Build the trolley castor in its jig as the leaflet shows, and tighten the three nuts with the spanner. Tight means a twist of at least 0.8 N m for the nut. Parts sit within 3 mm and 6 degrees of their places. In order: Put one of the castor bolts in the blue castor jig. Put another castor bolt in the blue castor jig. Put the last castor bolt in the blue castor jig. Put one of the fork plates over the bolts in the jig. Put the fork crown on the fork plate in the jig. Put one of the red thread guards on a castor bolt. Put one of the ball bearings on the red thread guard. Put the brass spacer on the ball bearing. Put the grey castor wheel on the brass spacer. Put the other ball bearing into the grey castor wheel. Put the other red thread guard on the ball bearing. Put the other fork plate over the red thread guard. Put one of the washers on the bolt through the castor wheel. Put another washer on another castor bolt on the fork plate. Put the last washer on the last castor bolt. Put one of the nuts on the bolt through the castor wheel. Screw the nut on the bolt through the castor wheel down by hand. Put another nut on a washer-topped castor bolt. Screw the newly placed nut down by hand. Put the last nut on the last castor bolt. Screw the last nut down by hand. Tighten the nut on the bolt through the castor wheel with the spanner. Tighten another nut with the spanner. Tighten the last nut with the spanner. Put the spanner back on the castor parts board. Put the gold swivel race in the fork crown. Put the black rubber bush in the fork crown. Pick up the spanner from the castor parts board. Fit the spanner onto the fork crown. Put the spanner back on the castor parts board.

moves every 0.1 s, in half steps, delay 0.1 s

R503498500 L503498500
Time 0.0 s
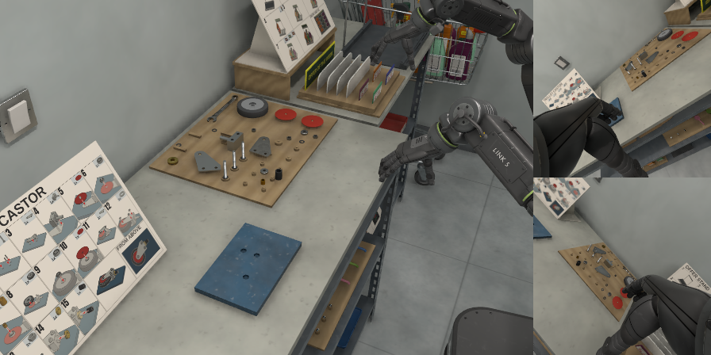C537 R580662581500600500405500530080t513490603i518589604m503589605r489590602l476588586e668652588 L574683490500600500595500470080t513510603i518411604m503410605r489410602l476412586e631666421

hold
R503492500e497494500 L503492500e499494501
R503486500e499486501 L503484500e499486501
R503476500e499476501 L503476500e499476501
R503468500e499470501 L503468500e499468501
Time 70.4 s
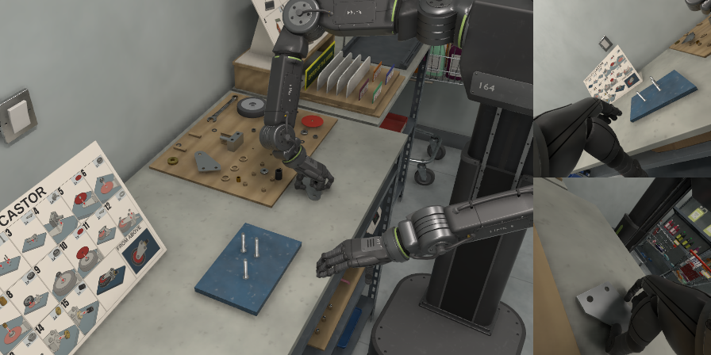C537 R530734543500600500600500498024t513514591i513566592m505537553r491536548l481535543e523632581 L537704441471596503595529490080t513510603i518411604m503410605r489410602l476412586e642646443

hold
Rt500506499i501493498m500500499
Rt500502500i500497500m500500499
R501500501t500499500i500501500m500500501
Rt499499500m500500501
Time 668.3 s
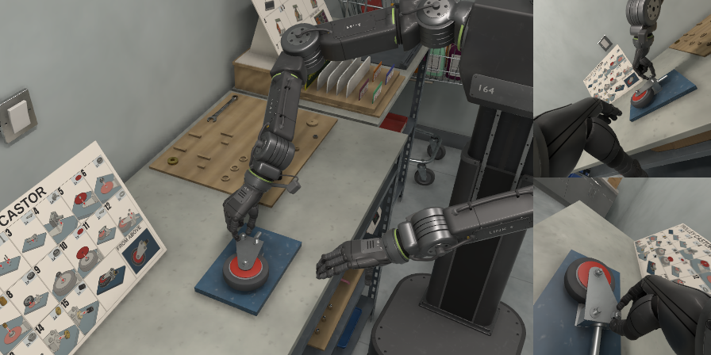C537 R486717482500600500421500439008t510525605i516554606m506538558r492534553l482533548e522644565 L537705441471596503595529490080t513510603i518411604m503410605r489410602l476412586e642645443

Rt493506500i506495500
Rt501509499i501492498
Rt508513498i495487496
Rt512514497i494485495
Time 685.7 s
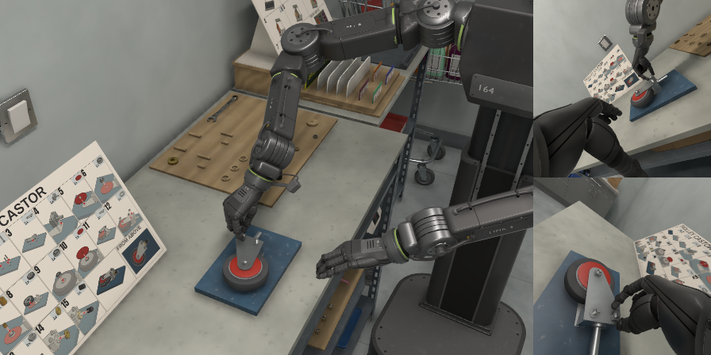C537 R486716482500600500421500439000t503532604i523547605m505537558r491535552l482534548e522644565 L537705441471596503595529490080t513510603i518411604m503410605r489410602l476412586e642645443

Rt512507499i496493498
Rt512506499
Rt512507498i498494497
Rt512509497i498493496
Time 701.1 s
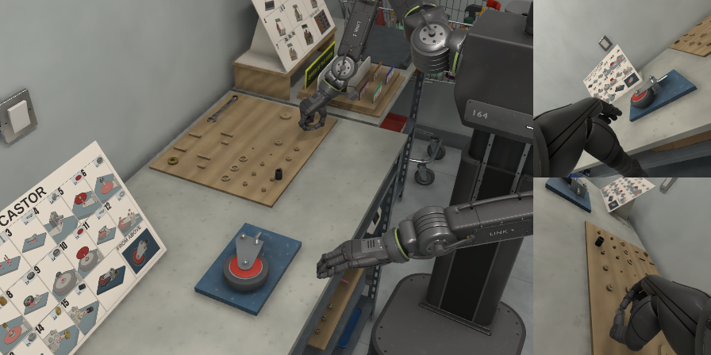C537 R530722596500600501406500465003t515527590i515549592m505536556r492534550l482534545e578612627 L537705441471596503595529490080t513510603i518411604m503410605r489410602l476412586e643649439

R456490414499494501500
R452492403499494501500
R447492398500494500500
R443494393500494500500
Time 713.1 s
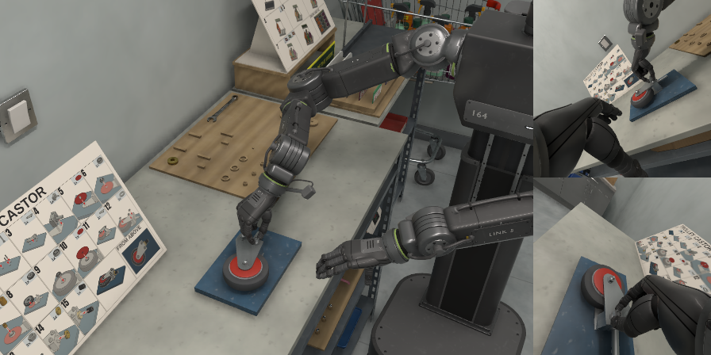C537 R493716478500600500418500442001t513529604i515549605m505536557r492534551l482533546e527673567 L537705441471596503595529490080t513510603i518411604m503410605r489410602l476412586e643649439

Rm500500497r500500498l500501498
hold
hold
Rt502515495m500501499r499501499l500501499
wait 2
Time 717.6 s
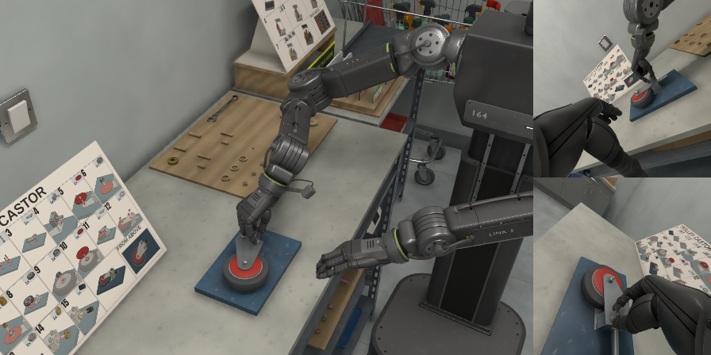C537 R493716478500600500418500442000t509529605i519547606m505538559r492534554l482535547e527673567 L537705441471596503595529490080t513510603i518411604m503410605r489410602l476412586e643649439

Rt509517493
hold
Rt502501499i499501500
Rt501498499i498504500
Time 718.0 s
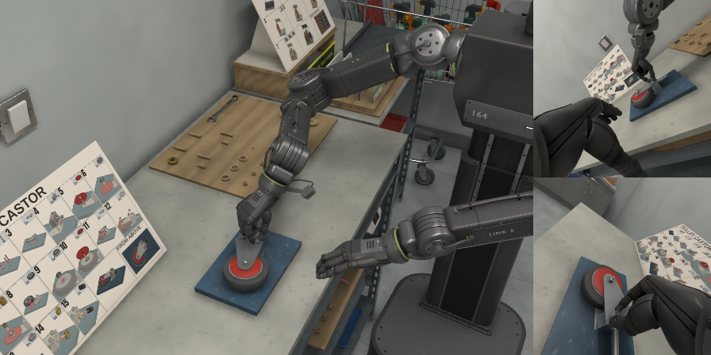C537 R493716478500600500419500442002t515528605i514548606m505538559r492534554l482535547e527673567 L537705441471596503595529490080t513510603i518411604m503410605r489410602l476412586e643649439

Rt501496500i498505500
Rt499497500i501504500
Rt494499500i506501500
Rt489503500i510497500
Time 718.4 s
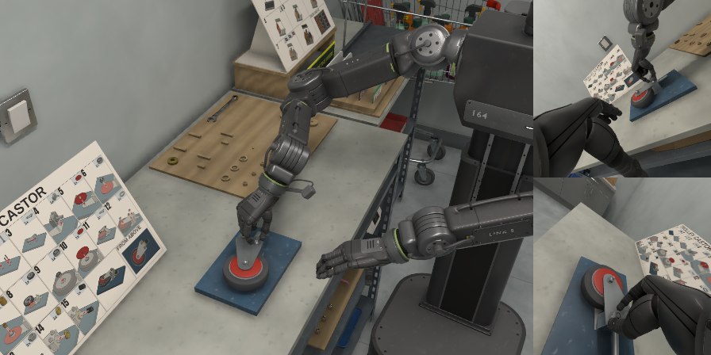C537 R493716478500600500418500442009t515524605i514553606m505538559r492534554l482535547e527673567 L537705441471596503595529490080t513510603i518411604m503410605r489410602l476412586e643649439

Rt488506500i510494500
Rt494507499i506494499
Rt503510499i499491498
Rt510513498i493487496
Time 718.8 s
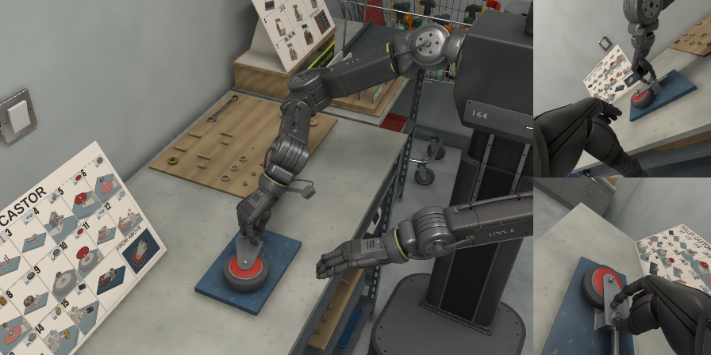C537 R493716478500600500418500442000t503530604i525547605m505538559r492534554l482535547e527673567 L537705441471596503595529490080t513510603i518411604m503410605r489410602l476412586e643649439

Rt512514497i492486495
Rt513508498i495490496
Rt513509498i497491496
Rt513511496
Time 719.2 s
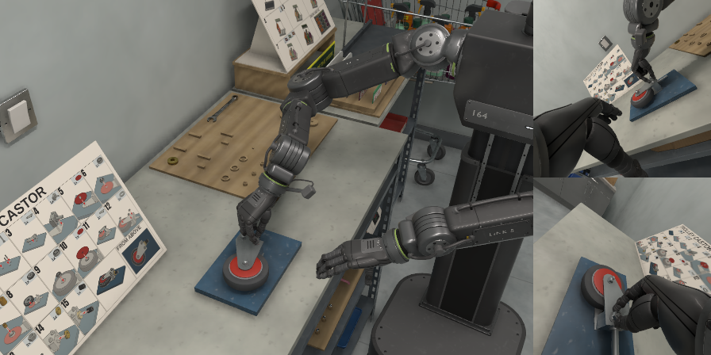C537 R493716478500600500418500442000t507530605i520546606m505538559r492534554l482535547e527673567 L537705441471596503595529490080t513510603i518411604m503410605r489410602l476412586e643649439

Rt511514495i497488494
Rt510515494
Rt509516494i497485493
Rt508517493
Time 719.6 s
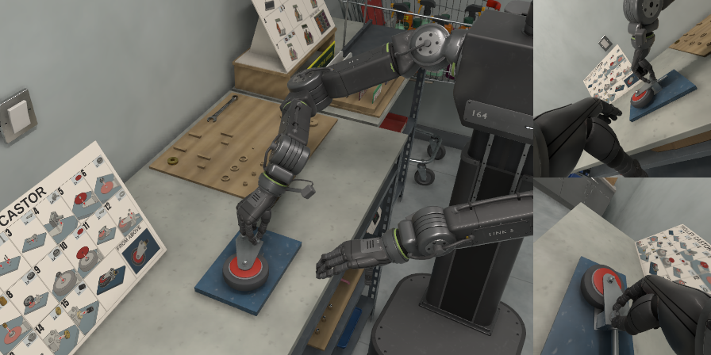C537 R493716478500600500418500442001t511529605i519547606m505538559r492534554l482535547e527673567 L537705441471596503595529490080t513510603i518411604m503410605r489410602l476412586e643649439

hold
hold
Rt501499499i499502500
Rt500496499i499505500
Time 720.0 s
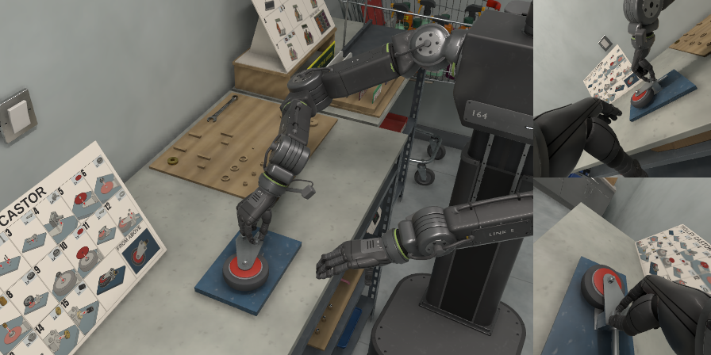C537 R493716478500600500419500442002t516528605i513548606m505538559r492534554l482535547e527673567 L537705441471596503595529490080t513510603i518411604m503410605r489410602l476412586e643649439

hold
Rt496498500i504503500
Rt490501500i509500500
Rt487505500i511496500
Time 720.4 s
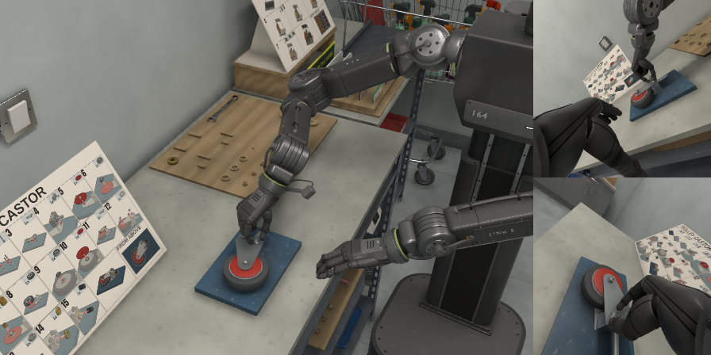C537 R493716478500600500418500442008t513524604i515553606m505538559r492534554l482535547e527673567 L537705441471596503595529490080t513510603i518411604m503410605r489410602l476412586e643649439

Rt491507500i508494500
Rt499509500i502492499
Rt508511499i495488497
Rt512514497i492485494
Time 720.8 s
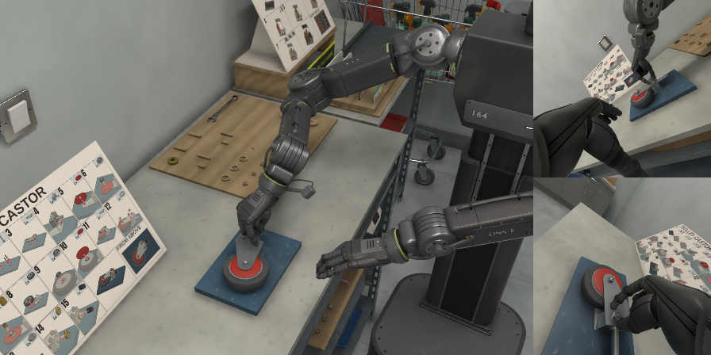C537 R493716478500600500418500442000t504532605i524545605m505538559r492534554l482535547e527673567 L537705441471596503595529490080t513510603i518411604m503410605r489410602l476412586e643649439

Rt513508498i494490496
Rt513508498
Rt513510497
Rt512512496i496489495
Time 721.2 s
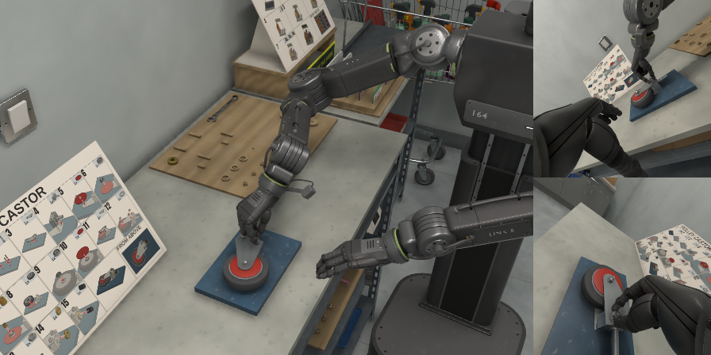C537 R493716478500600500418500442000t507530605i521546606m505538559r492534554l482535547e527673567 L537705441471596503595529490080t513510603i518411604m503410605r489410602l476412586e643649439

Rt511514494i496487493
Rt511515494
Rt510517493
hold
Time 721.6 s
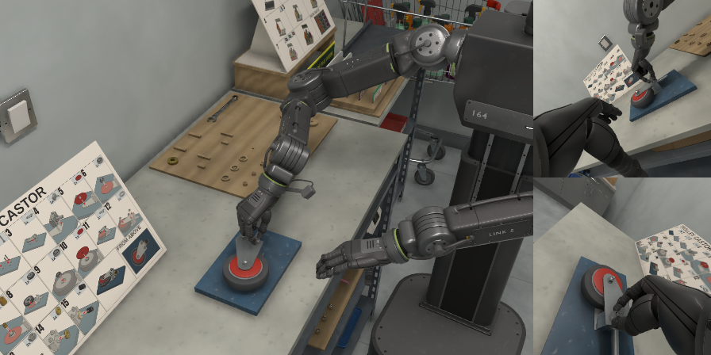C537 R493716478500600500419500442001t511529605i518547605m505538559r492534554l482535547e527673567 L537705441471596503595529490080t513510603i518411604m503410605r489410602l476412586e643649439

Rt507518493i498484493
Rt503500500i495501500
Rt504497500i498504500
Rt502496499i500505500
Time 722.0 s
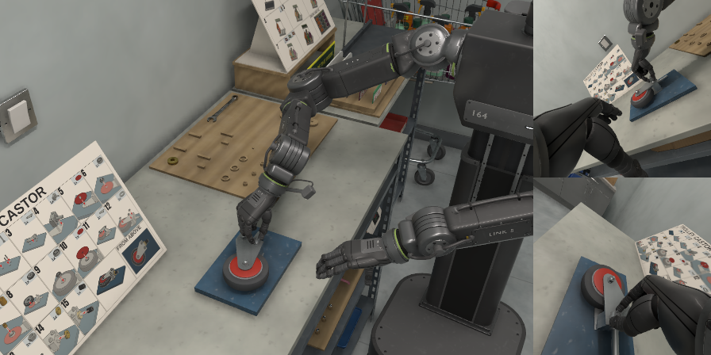C537 R493716478500600500419500442004t514527605i513550606m505538559r492534554l482535547e527673567 L537705441471596503595529490080t513510603i518411604m503410605r489410602l476412586e643649439

Rt499497499i502504499
Rt492500500i506501500
Rt488504500i510497500
Rt489506500i510494500
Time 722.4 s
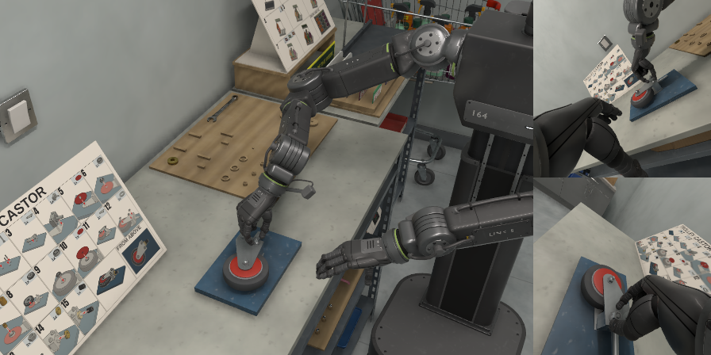C537 R493716478500600500418500442008t510525605i518553605m505538559r492534554l482535547e527673567 L537705441471596503595529490080t513510603i518411604m503410605r489410602l476412586e643649439

Rt496508500i505493500
Rt504510499i497490498
Rt511513497i493486495
Rt512513496i493486494
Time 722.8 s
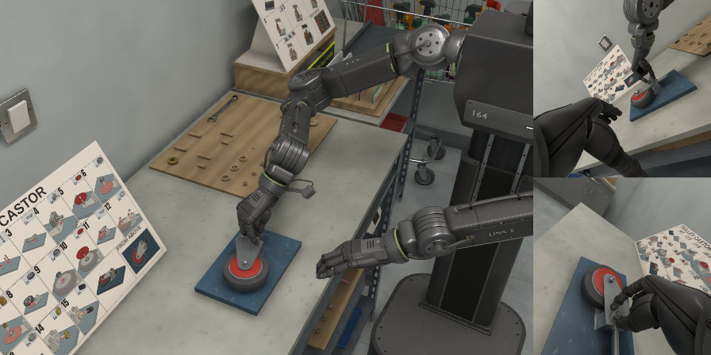C537 R493716478500600500418500442000t505532605i523544605m505538559r492534554l482535547e527673567 L537705441471596503595529490080t513510603i518411604m503410605r489410602l476412586e643649439

Rt513508498i495490496
R503498500
Rt512510497i494489495
Rt512512496i495488494
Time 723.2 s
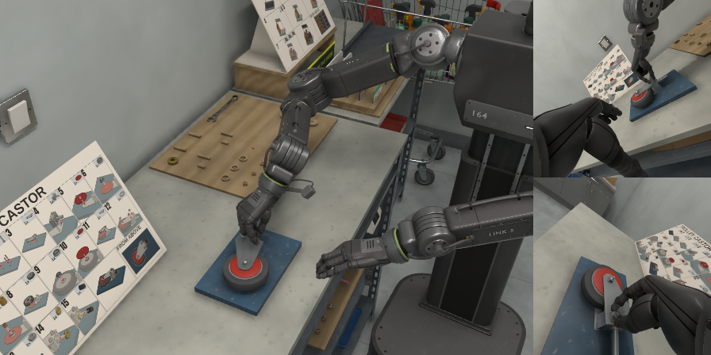C537 R493716478500600500418500442000t507531605i522545605m505538559r492534554l482535547e527673567 L537705441471596503595529490080t513510603i518411604m503410605r489410602l476412586e643649439

Rt512514494
Rt511516493i496487493
Ri495486493
Rt510516494
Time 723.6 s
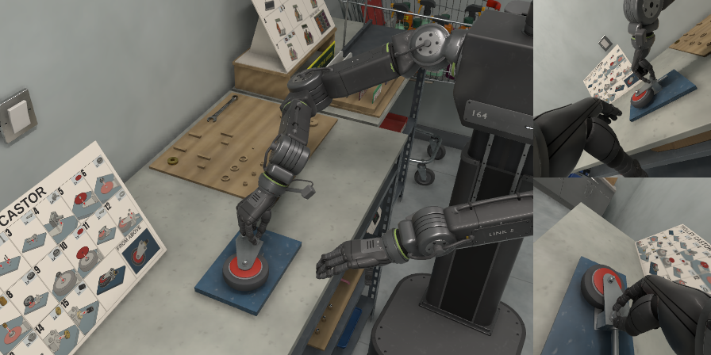C537 R493716478500600500419500442001t509529604i516548605m505538559r492534554l482535547e527673567 L537705441471596503595529490080t513510603i518411604m503410605r489410602l476412586e643649439

Ri502485494
Rt502499499i500503500
Rt500496499i499506500
Rt499497500i500505500
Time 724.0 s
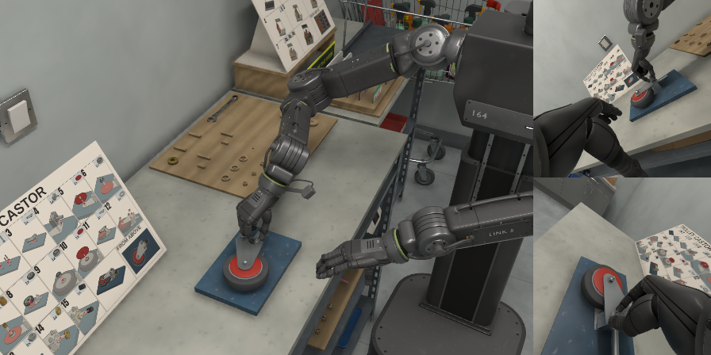C537 R493716478500600500419500442004t516527605i513550605m505538559r492534554l482535547e527673567 L537705441471596503595529490080t513510603i518411604m503410605r489410602l476412586e643649439

Rt494498500i504503500
Rt489502500i509499500
Rt488506500i511495500
Rt493507500i508493500
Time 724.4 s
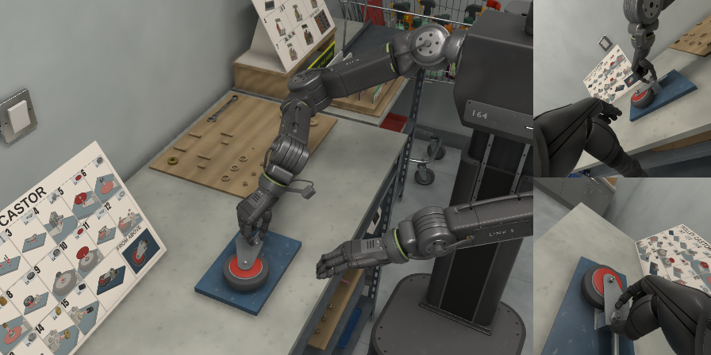C537 R493716478500600500418500442007t507525605i520552605m505538559r492534554l482535547e527673567 L537705441471596503595529490080t513510603i518411604m503410605r489410602l476412586e643649439

Rt501509500i501491499
Rt509512498i494488496
Rt512514496i492485494
Rt513508498i494490496
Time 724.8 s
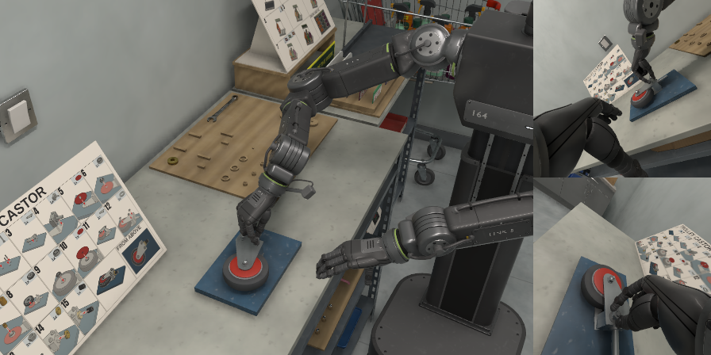C537 R493716478500600500418500442000t505533605i523544605m505538559r492534554l482535547e527673567 L537705441471596503595529490080t513510603i518411604m503410605r489410602l476412586e643649439

Rt513508498
Rt512509497i494489495
Rt512512495i496488494
Rt511515494
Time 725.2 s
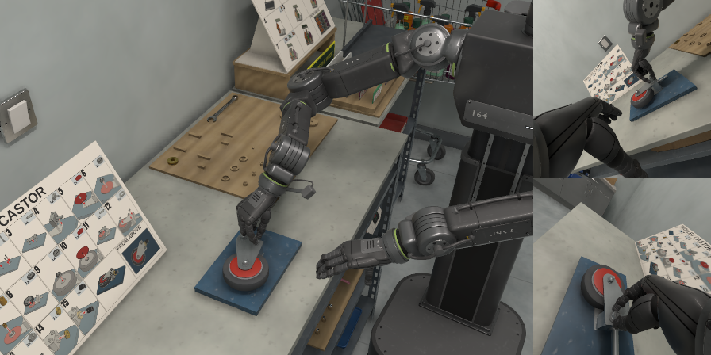C537 R493716478500600500418500442001t508529605i519546606m505538559r492534554l482535547e527673567 L537705441471596503595529490080t513510603i518411604m503410605r489410602l476412586e643649439

Rt510517493
Rt509518493i498486493
hold
Ri498484493
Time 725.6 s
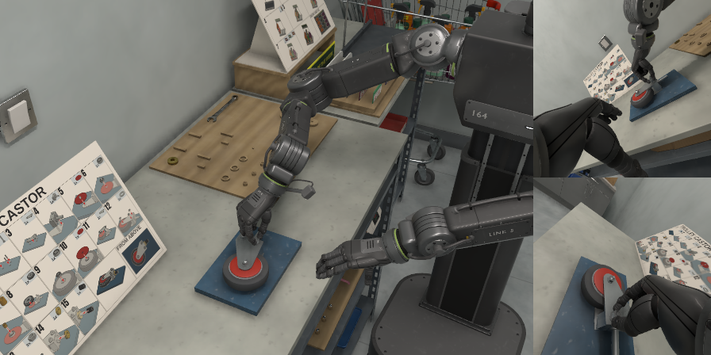C537 R493716478500600500419500442001t511529604i518548606m505538559r492534554l482535547e527673567 L537705441471596503595529490080t513510603i518411604m503410605r489410602l476412586e643649439

Rt504499500i495502500
Rt504496500i495505500
Rt503496500i496505500
Rt498497499i502503499
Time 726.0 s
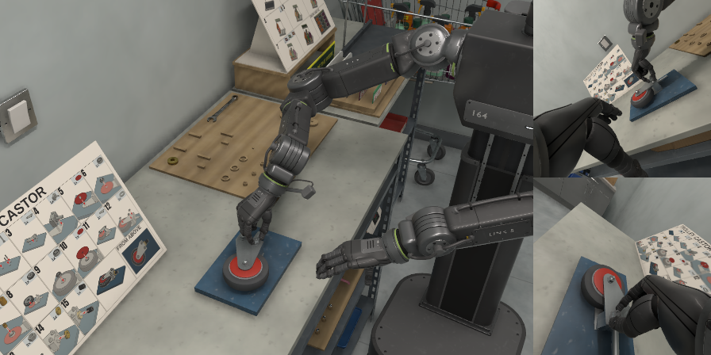C537 R493716478500600500419500442006t515526605i514551606m505538559r492534554l482535547e527673567 L537705441471596503595529490080t513510603i518411604m503410605r489410602l476412586e643649439

Rt492500500i508500500
Rt488504500i511496500
Rt489507500i509494500
Rt497508499i503493499
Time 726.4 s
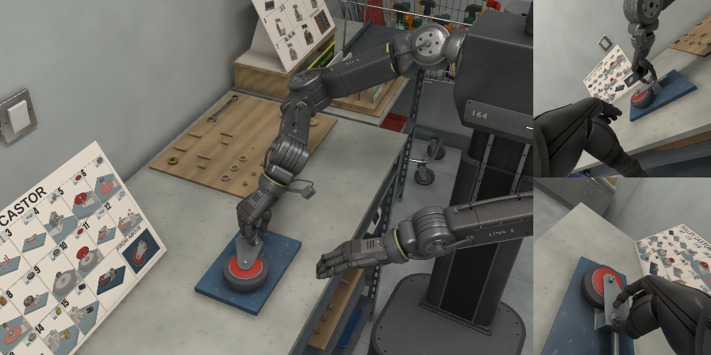C537 R493716478500600500418500442006t505526605i523551606m505538559r492534554l482535547e527673567 L537705441471596503595529490080t513510603i518411604m503410605r489410602l476412586e643649439

Rt507511498i496489497
Rt512514497i492486495
Rt514508499i494490496
hold
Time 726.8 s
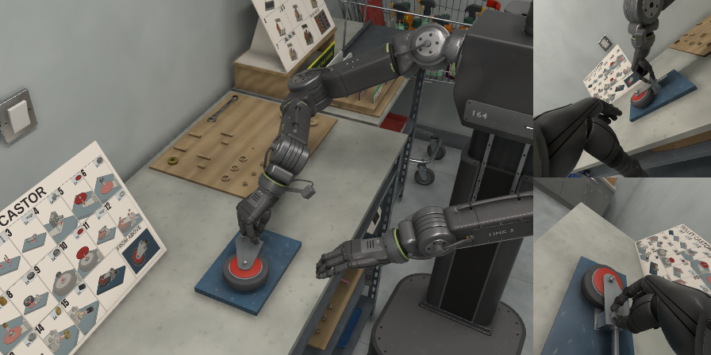C537 R493716478500600500418500442000t505533604i522544605m505538559r492534554l482535547e527673567 L537705441471596503595529490080t513510603i518411604m503410605r489410602l476412586e643649439

Rt513509498
Rt511512496i495489495
Rt511514495i495488494
Rt511515494
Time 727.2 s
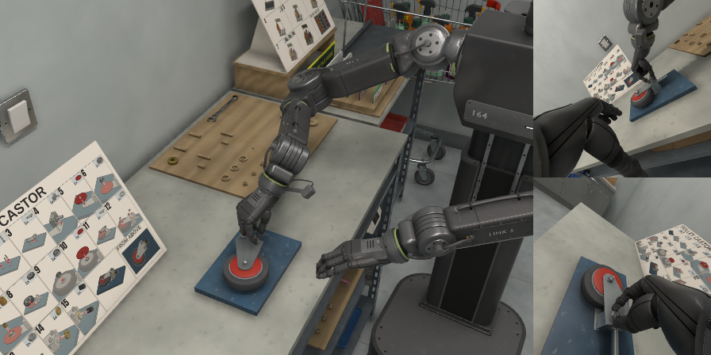C537 R493716478500600500419500442000t508529605i519546605m505538559r492534554l482535547e527673567 L537705441471596503595529490080t513510603i518411604m503410605r489410602l476412586e643649439

Rt510517493
hold
Rt507518493i499484493
Rt503500500i496501500
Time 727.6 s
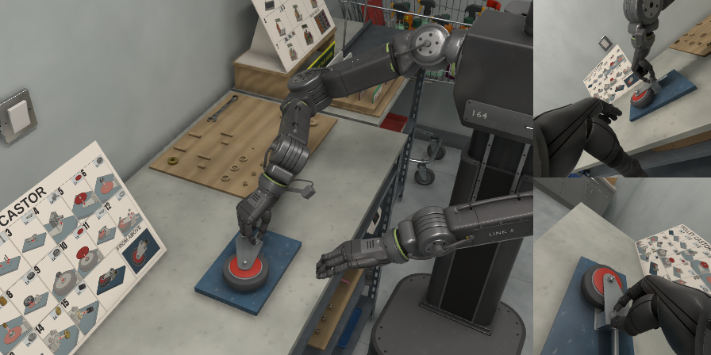C537 R493716478500600500418500442001t512529605i517548606m505538559r492534554l482535547e527673567 L537705441471596503595529490080t513510603i518411604m503410605r489410602l476412586e643649439

Rt503498500i497504500
Rt503496499i499505500
Rt500497499i501504499
Rt494499500i506502500
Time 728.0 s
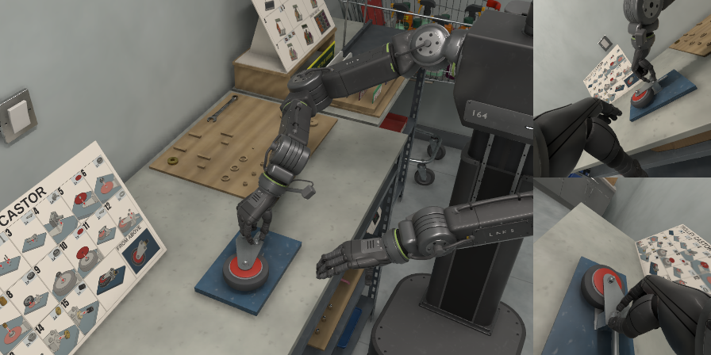C537 R493716478500600500419500442007t515525605i513552606m505538559r492534554l482535547e527673567 L537705441471596503595529490080t513510603i518411604m503410605r489410602l476412586e643649439

Rt489503500i510498500
Rt488506500i510494500
Rt493507500i505493500
Rt502510499i498491498
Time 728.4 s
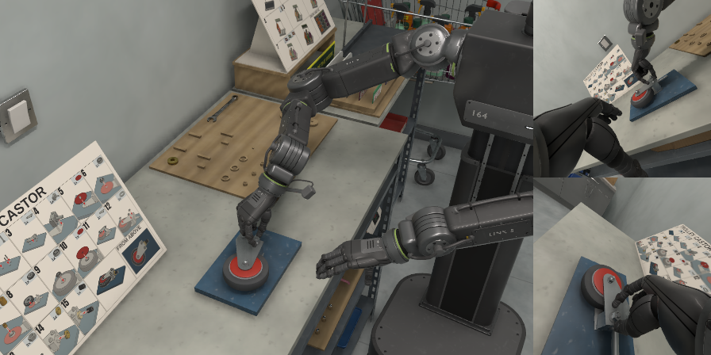C537 R493716478500600500418500442003t503528605i524550605m505538559r492534554l482535547e527673567 L537705441471596503595529490080t513510603i518411604m503410605r489410602l476412586e643649439

Rt510513498i493487496
Rt513514496i493486494
Rt513508498i495491496
Rt513508498
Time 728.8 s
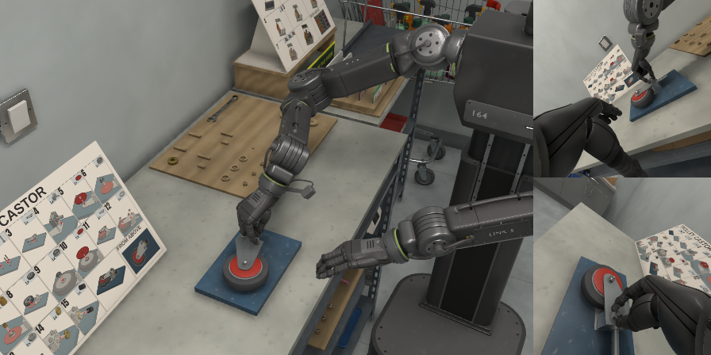C537 R493716478500600500418500442000t505533604i521545605m505538559r492534554l482535547e527673567 L537705441471596503595529490080t513510603i518411604m503410605r489410602l476412586e643649439

Rt513510497i496490495
Rt512513495
Rt511515494i498487494
Rt509517493
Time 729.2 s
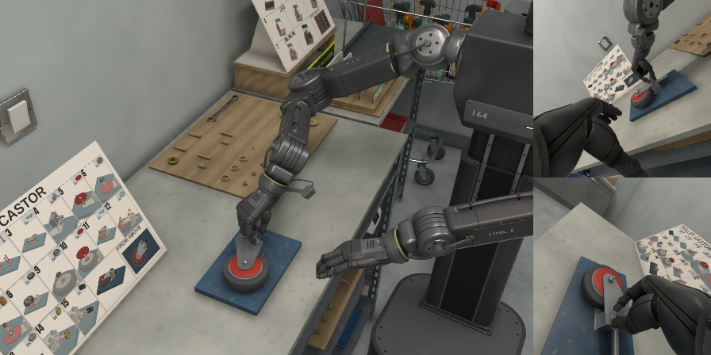C537 R493716478500600500418500442001t511529605i518548606m505538559r492534554l482535547e527673567 L537705441471596503595529490080t513510603i518411604m503410605r489410602l476412586e643649439

Ri498485493
Rt507518493i498484493
hold
Rt501499499i500502500
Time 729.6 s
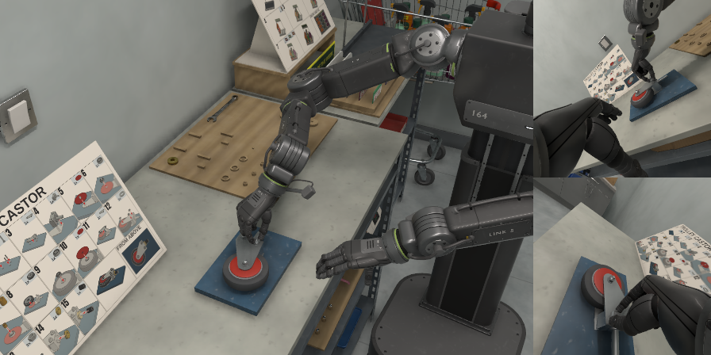C537 R493716478500600500419500442002t516528605i513548605m505538559r492534554l482535547e527673567 L537705441471596503595529490080t513510603i518411604m503410605r489410602l476412586e643649439

Rt499496499i499505500
hold
Rt495498500i504503500
Rt490501500i509500500
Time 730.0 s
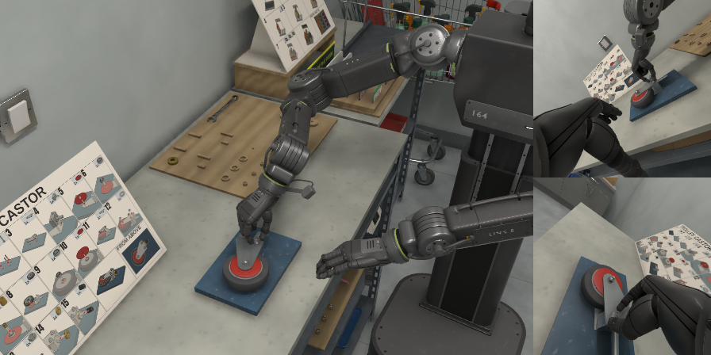C537 R493716478500600500418500442007t516525604i513552605m505538559r492534554l482535547e527673567 L537705441471596503595529490080t513510603i518411604m503410605r489410602l476412586e643649439

Rt487505500i511496500
Rt491507500i508494500
Rt499509500i502492499
Rt508511499i495488497
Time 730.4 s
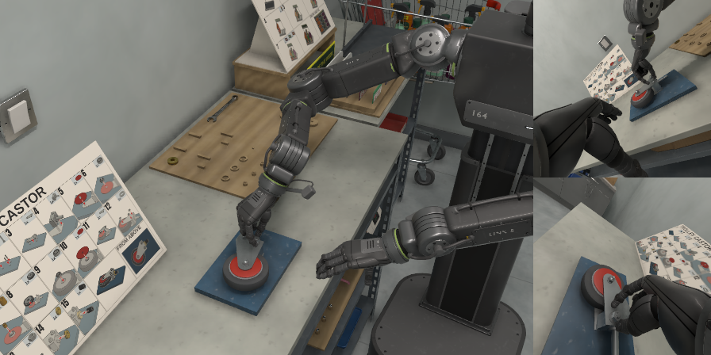C537 R493716478500600500418500442001t502529605i525548606m505538559r492534554l482535547e527673567 L537705441471596503595529490080t513510603i518411604m503410605r489410602l476412586e643649439

R504500502t512514497i492485495
Rt513508498i494490496
Rt513508498
R501500501500498500500t513510497
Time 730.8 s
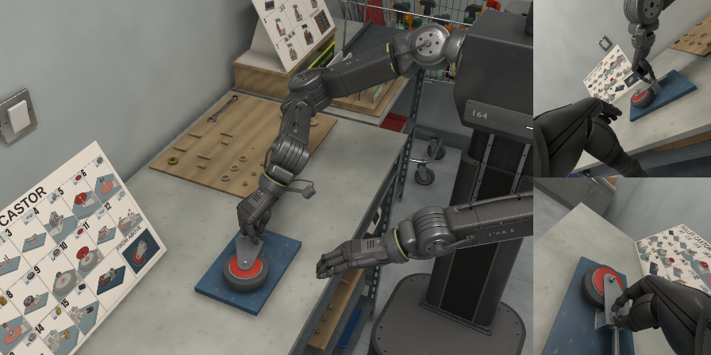C537 R493716478500600500418500442000t506531605i521545606m505538559r492534554l482535547e527673567 L537705441471596503595529490080t513510603i518411604m503410605r489410602l476412586e643649439

Rt512512496i496489495
Rt512514495i496488494
R503498500t511515494i496487493
Rt510517493i498486493
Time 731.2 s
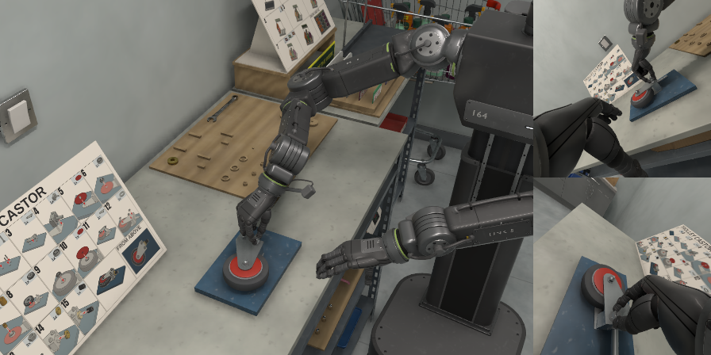C537 R493716479500600500419500441001t509529605i518547606m505538559r492534554l482535547e527673567 L537705441471596503595529490080t513510603i518411604m503410605r489410602l476412586e643649439

hold
hold
Rt501500499i498501500
Rt501497499i497504500
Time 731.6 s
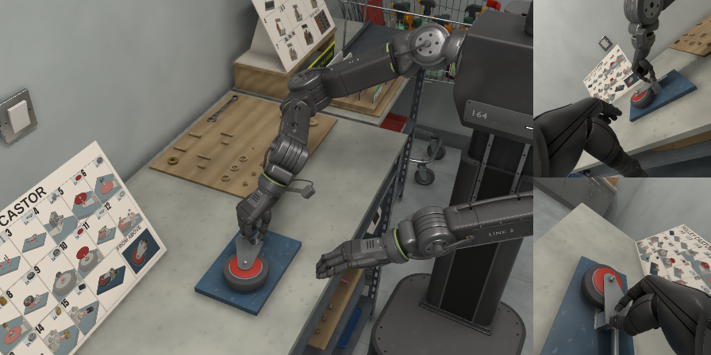C537 R493716479500600500419500441002t514528605i515549606m505538559r492534554l482535547e527673567 L537705441471596503595529490080t513510603i518411604m503410605r489410602l476412586e643649439

Rt502496500i498505500
R503498500t498497500i501503500
Rt493500500i507501500
Rt488504500i510497500
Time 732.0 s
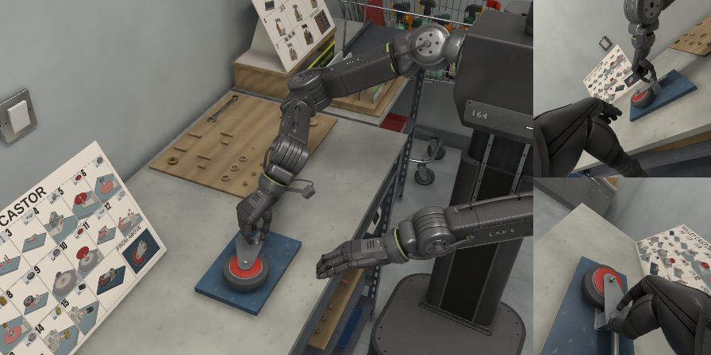C537 R493716478500600500419500441008t514524605i514553606m505538559r492534554l482535547e527673567 L537705441471596503595529490080t513510603i518411604m503410605r489410602l476412586e643649439

Rt489506500i510494500
Rt495508499i504493499
Rt505510499i498490498
Rt511513497i493486495
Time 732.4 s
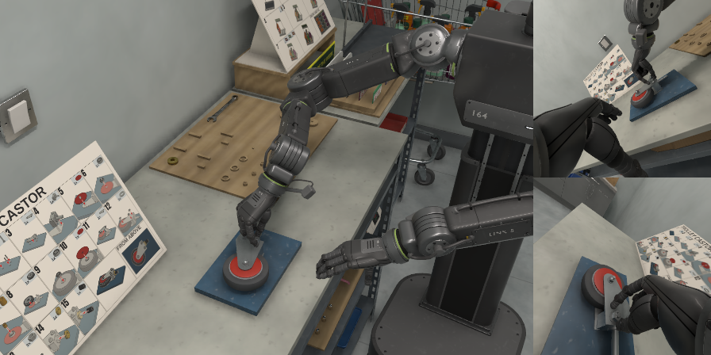C537 R493716478500600500419500441000t503531604i524547605m505538559r492534554l482535547e527673567 L537705441471596503595529490080t513510603i518411604m503410605r489410602l476412586e643649439

Rt512513497i493487495
Rt513508498i495490496
Rt513508498i496490496
Rt513510497i496489495
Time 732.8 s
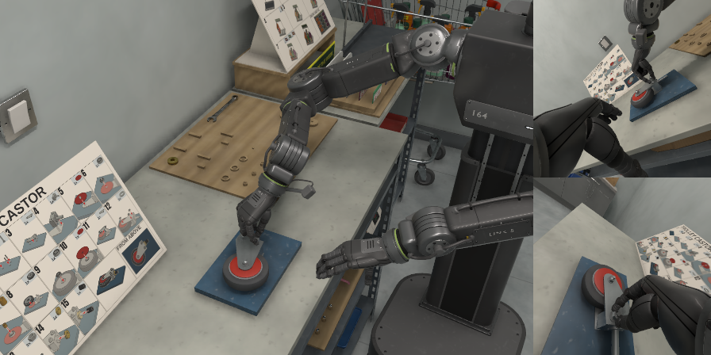C537 R493716478500600500419500441000t506532605i521545606m505538559r492534554l482535547e527673567 L537705441471596503595529490080t513510603i518411604m503410605r489410602l476412586e643649439

Rt512512495i495488493
Rt511514494
Rt510517493
hold
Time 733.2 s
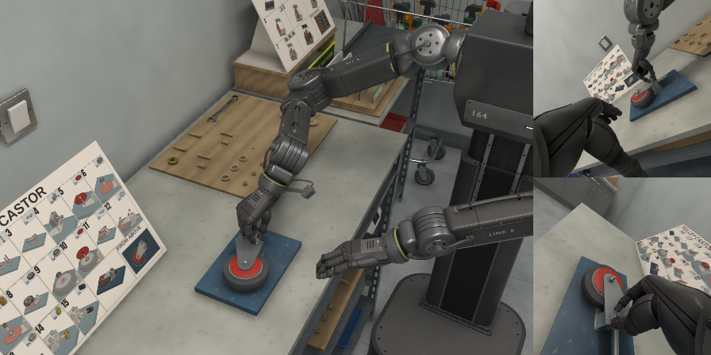C537 R493716478500600500419500441002t512528605i516548605m505538559r492534554l482535547e527673567 L537705441471596503595529490080t513510603i518411604m503410605r489410602l476412586e643649439

Ri501485494
Rt505518493i501484494
Rt501498499i497502500
Rt501495500i496505500
